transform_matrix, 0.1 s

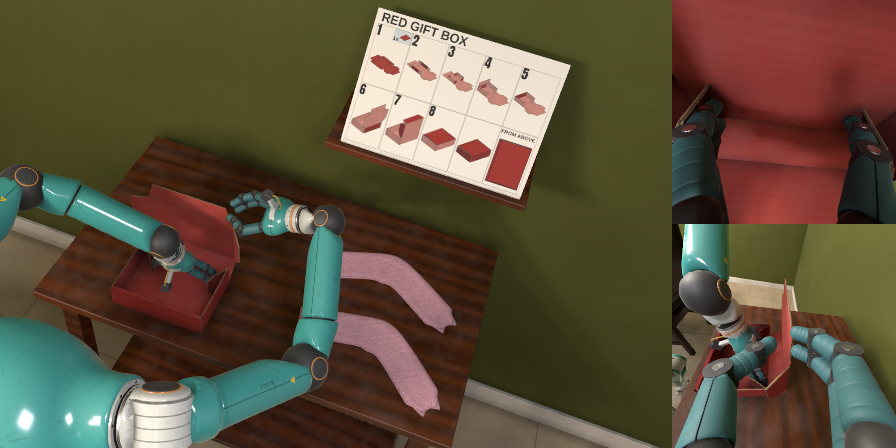R 603 -132 260, 9 91 -40, 98 0 21, 14, tips 0 -16 146, 12 15 147, -12 15 147. L 571 -16 19, 39 1 -92, -10 99 -3, 126, tips 0 76 145, 12 -74 147, -12 -74 147. Base. Camera -387 -546 1455, 66 12 -74, 32 -94 13
right matrix: -0.193 0.977 0.092 0.603 0.415 -0.003 0.910 -0.132 0.889 0.214 -0.405 0.260; gripper: 0.014; thumb: 0.000 -0.016 0.146; index: 0.012 0.015 0.147; middle: -0.012 0.015 0.147
left matrix: -0.914 -0.104 0.392 0.571 -0.108 0.994 0.012 -0.016 -0.391 -0.032 -0.920 0.019; gripper: 0.126; thumb: 0.000 0.076 0.145; index: 0.012 -0.074 0.147; middle: -0.012 -0.074 0.147
base: 0.000 0.000 0.000

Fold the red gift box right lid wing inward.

right matrix: -0.202 0.974 0.100 0.609 0.443 -0.001 0.897 -0.120 0.874 0.225 -0.431 0.260
left matrix: -0.917 -0.105 0.384 0.570 -0.103 0.994 0.026 -0.016 -0.385 -0.015 -0.923 0.008; gripper: 0.118; thumb: 0.000 0.068 0.147; index: 0.012 -0.060 0.152; middle: -0.012 -0.073 0.147
